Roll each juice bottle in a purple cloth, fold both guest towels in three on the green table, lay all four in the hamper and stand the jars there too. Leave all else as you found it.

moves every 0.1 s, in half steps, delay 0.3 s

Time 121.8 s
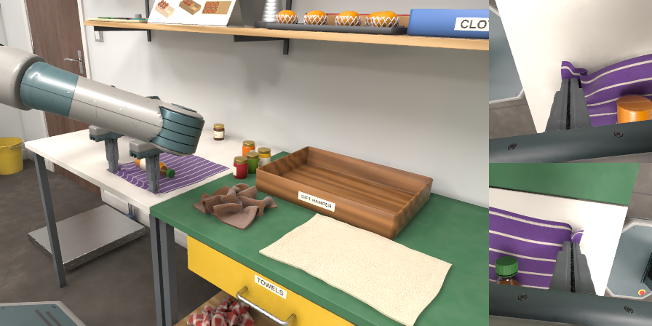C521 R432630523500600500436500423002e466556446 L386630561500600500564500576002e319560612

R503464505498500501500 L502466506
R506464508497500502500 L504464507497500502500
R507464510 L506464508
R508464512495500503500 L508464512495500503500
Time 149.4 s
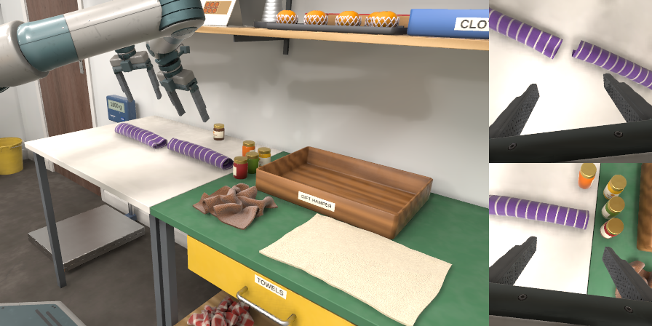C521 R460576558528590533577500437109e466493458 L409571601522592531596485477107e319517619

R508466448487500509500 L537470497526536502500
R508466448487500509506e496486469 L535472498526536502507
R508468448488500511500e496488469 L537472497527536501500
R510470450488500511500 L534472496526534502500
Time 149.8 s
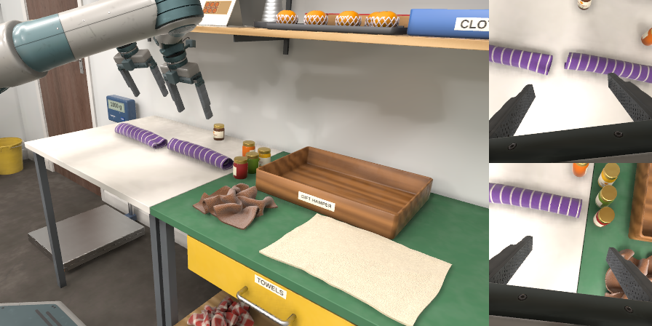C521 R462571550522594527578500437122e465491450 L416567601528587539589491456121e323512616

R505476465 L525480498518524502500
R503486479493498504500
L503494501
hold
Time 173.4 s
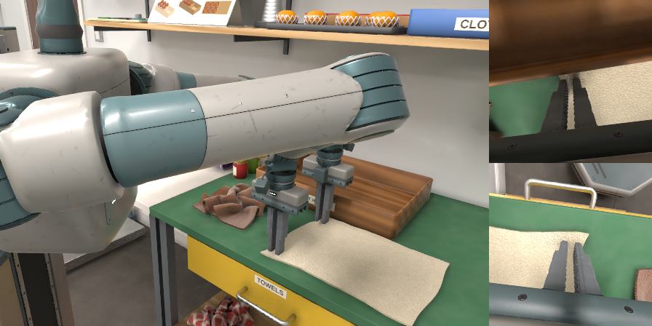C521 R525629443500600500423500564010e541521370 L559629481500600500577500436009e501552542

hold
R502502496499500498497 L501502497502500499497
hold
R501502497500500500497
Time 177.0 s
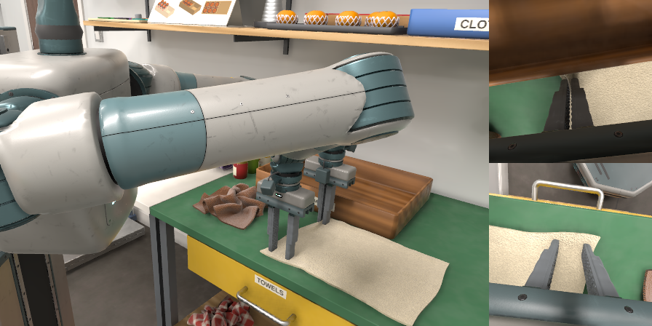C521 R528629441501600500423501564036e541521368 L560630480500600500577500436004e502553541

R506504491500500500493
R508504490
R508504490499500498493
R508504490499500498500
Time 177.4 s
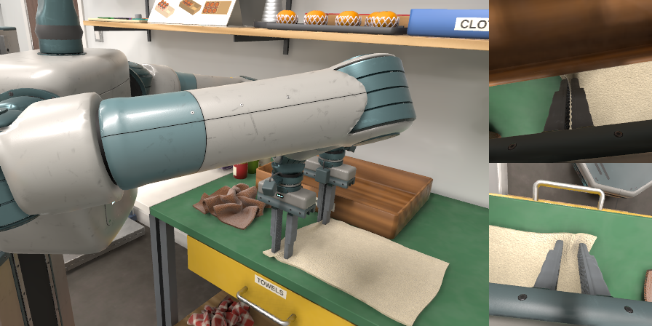C521 R529629440500600500423500564019e542521367 L560630480500600500577500436004e502553541

R508504490499500498496
R508504490
R506504491499500498497
hold
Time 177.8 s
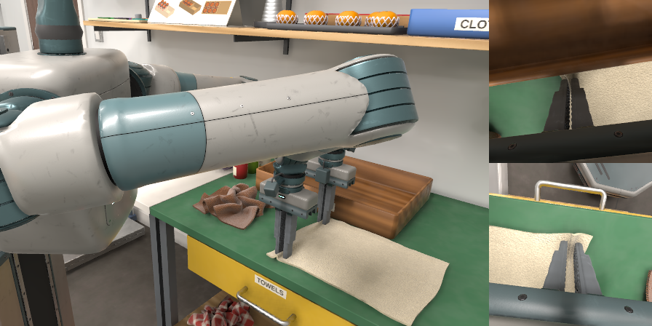C521 R529629440500600500423500564011e542522366 L560630480500600500577500436004e502553541

hold
hold
hold
R503504493499500498504
hold
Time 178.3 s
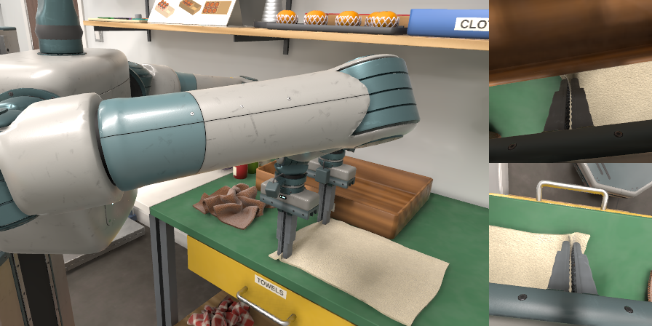C521 R530629439500600501423500564005e542522365 L560630480500600500577500436004e502553541

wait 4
R503494493501500502500 L501490497501500502500
R503484493502500503500 L502480496503500505500
R504474492504500507500e504492478 L505470494504500507500
R504466492506500508500 L508462490508500509500
R508462490510500510500 L511456488510500510500
R511462488511500512500 L514454485511500512500
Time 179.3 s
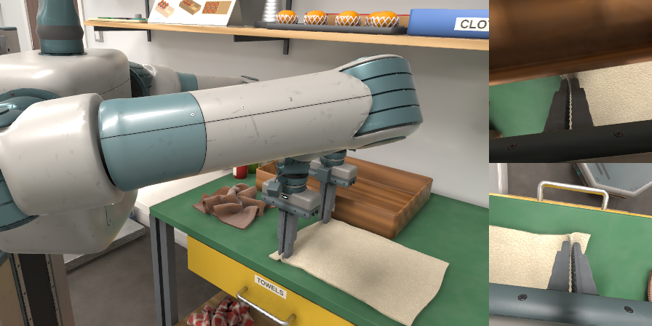C521 R530628439499600501423498564005e542521364 L560628480498600501577502436004e502552541

R518464483511502512500 L520456479511500512500
R520466479509502513500 L525460476511500512500
R521472478508500512500 L525466476510500510500
R521478481507500510500 L523474477508500509500
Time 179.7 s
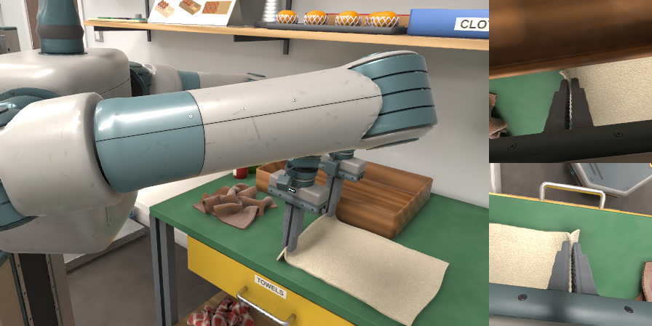C521 R532623437493600506423491564005e543520358 L563622479493600505576509436004e508550537

R516484482506500508500 L520480479507500507500
R516486484507500507500 L520482479507500507500
R518488483507500507500 L520486479507500507500
R518490480507500507500 L521488478506500508500
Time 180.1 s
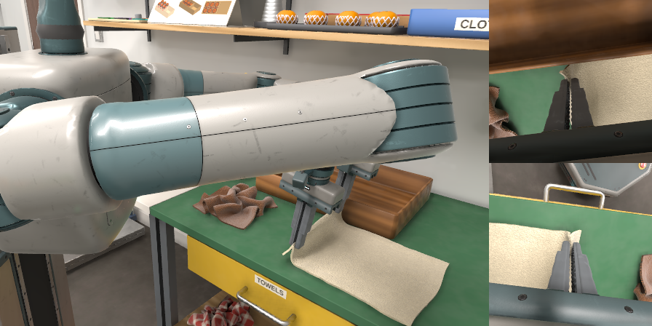C521 R536619434487599510424484563005e545521349 L567617475487599510576517437004e515547529

R518492480506500508500 L521490478506502508500
R518492480506500508500 L523490480506502505500e533492453
R519494482504500507500 L523492480506500505500e532490454
R520496479506500505500 L521494478506500505500
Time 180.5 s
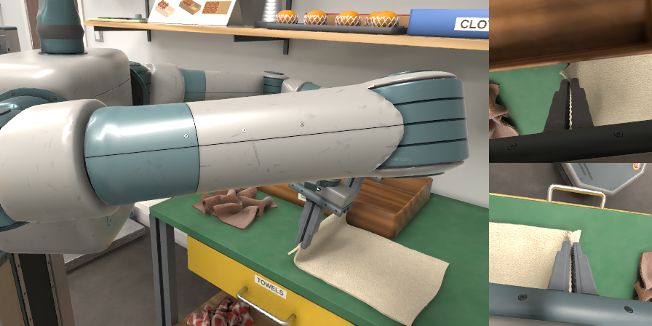C521 R539617432483598514425479563005e545522343 L570615472482598513575522437004e521546523

R518498480506500505500 L523496477506500505500
R520498479507500507500 L523498477506500505500e533490446
R521500481506500508500 L523500477506500505500e530484448
R519502482506500508500e500518478 L523502480506500505500e529482446
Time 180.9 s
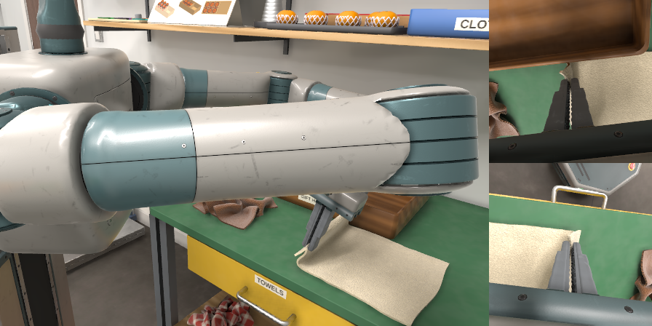C521 R542616429480597516426474562004e546525339 L574614469479596516574527438004e525544516

R519504482504500507500e500518478 L523502480504500507500
R518504480506500505500 L523504480506500508500
R516508482506500505500 L521508478507500507500
R518510480504500507500 L520510479506500505500
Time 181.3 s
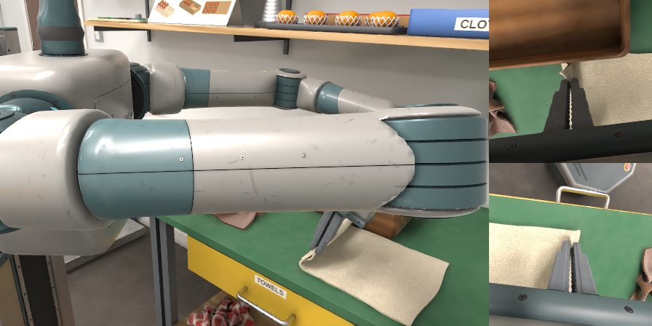C521 R546617426475595519427469561004e546528334 L578615466475595519573531439004e530542509

R516510482506500508500 L520512479506500505500
R518510483506500508500 L519512482506500505500
R518516483507500507500 L520518479507500507500
R519518482508500509500 L521520478508500509500
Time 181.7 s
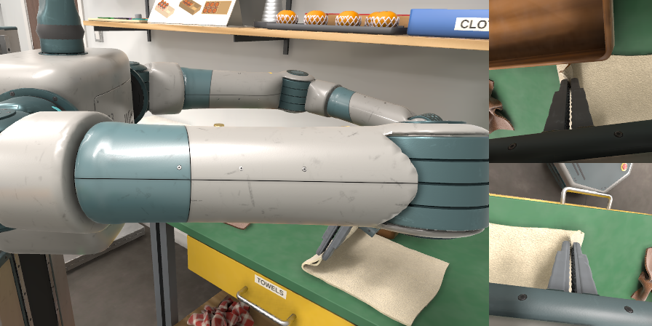C521 R549618424472594522428465560004e546531330 L582616462471593522571536440004e534542500

R514516485 L516516484
L508508490
L502502496
hold
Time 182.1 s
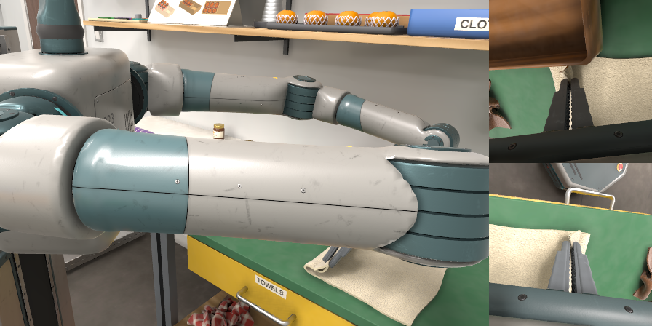C521 R552621421468591525430459559004e546536327 L586619459467591525570541441004e537544491

hold
hold
R503502493504500507500 L505504494504502507500
R508504490508500512500 L509510489510502510500
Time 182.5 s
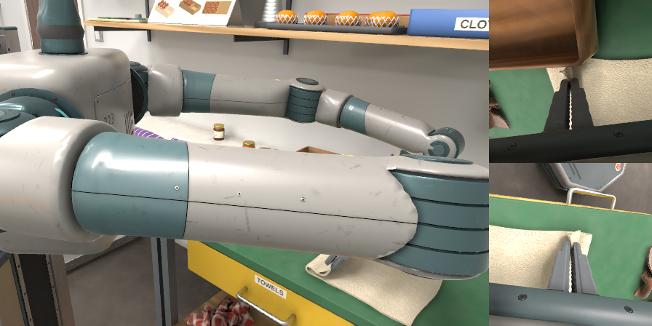C521 R553621420467591526431458558004e546538326 L587620459466591526569542442004e538545487

R513508487 L513514484510500510500
R514510485 L512514485
hold
L501502497
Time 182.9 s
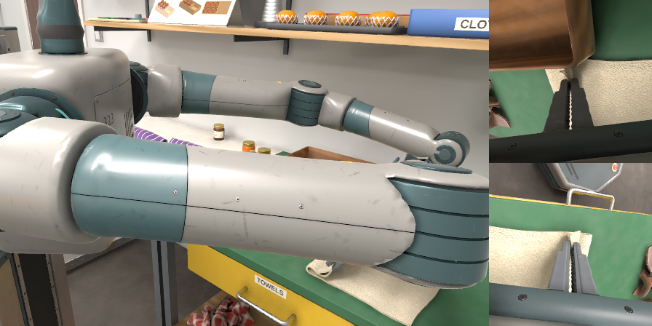C521 R554622420464589528432454557004e546540325 L588621458463589528567546442004e539546483

hold
hold
R499498498
hold
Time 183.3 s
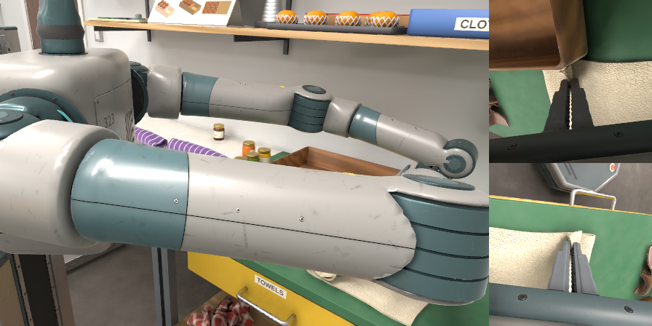C521 R555623418462588529433452557004e545542324 L590623456462587530567548444004e541548475

R499498498501500502510 L497498499500500500511
R501496497 L499498498
R502496496501500502512 L502496496500500500507
R504494495 L504494495
R504494495502500499508 L503492493500500500508
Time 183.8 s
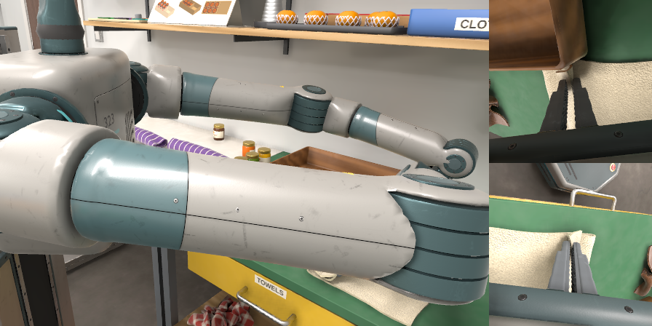C521 R556623418462588529433452557010e545542324 L590623456462587530567548444015e541548475

R504492495 L503492493
R504490495 L504488495
R507476493 L507476493
R512462489e501478497 L510462490
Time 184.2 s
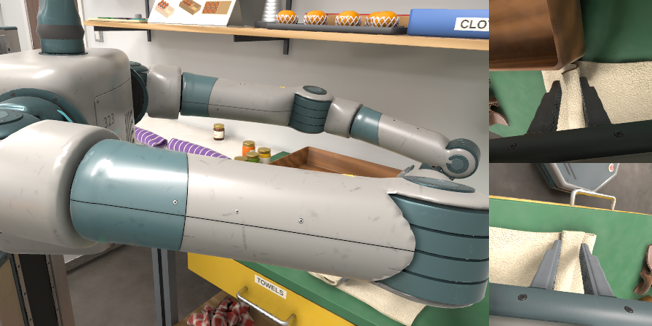C521 R556623417462587530433452556030e545543323 L591622455461587530567549444030e541548473

R514452485 L511450488e506474459
R514448485496500498503 L512446485499502498503e504474466
R516448484490500490500 L512448485492500488500e502466511
R519452485484500480500 L510454486484500480500
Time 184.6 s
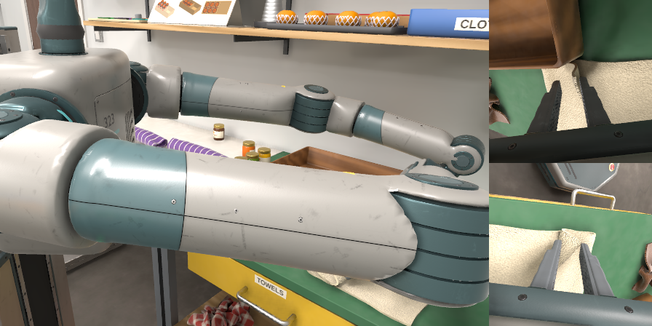C521 R558619416462588530433452556030e545539322 L593619454461587529567548444030e542546469

R520452487478500471500 L508456490478500471500
R520452487473500468505 L507454488475500466505
R521454485472500466500 L507454486472500466500
R520456484473500468500 L508454483473500468500
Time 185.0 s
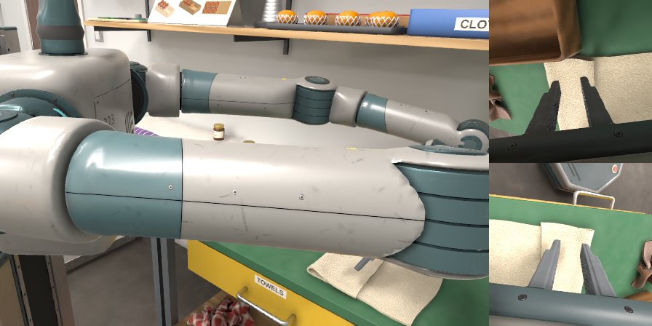C521 R561612414466590527431457558033e545533322 L595612452466590527569543442033e542541472

R515466487481500476500 L505466487480500477500
L502480492
hold
hold
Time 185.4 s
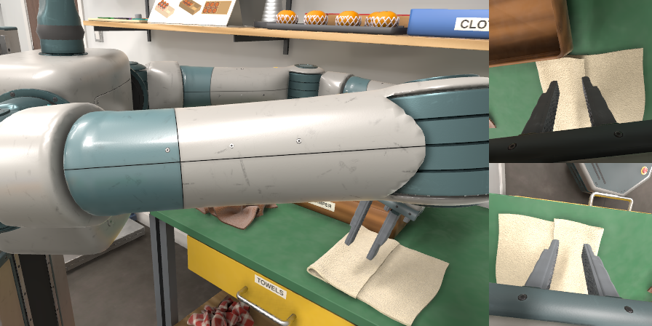C521 R564605412484598513425479563038e544519326 L597605450483598514575522437038e538536490

hold
hold
hold
hold
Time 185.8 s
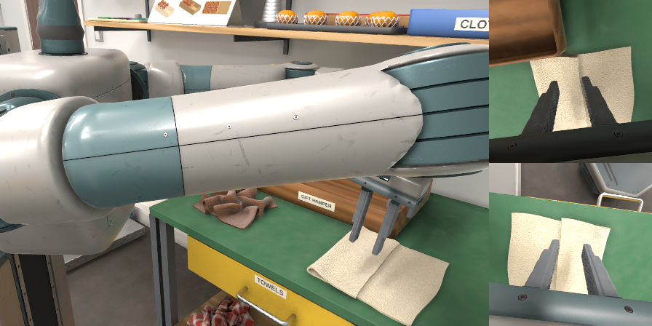C521 R566603411489599509424486564038e544515328 L597603449489599509576514436038e536535495

hold
L496498501
hold
hold
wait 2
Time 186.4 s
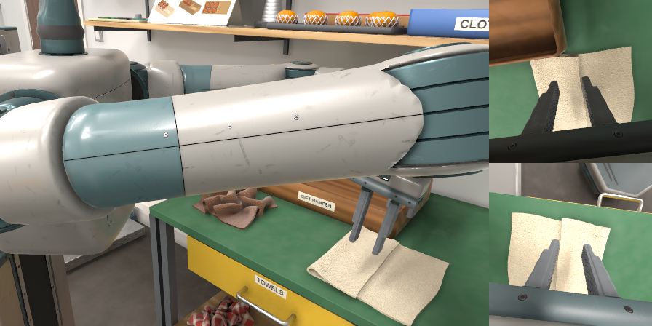C521 R566603411489599509424486564038e544515328 L597603449489599509576514436038e536535495

R516516482497500495500 L520514484497500495500
R535532466493500490500 L544530468493498490500
R552546452489500488500 L561544454489500488500
R558550446489500488500 L568548447488500486500
R559550445489500488500e503522498 L568550447490500485500
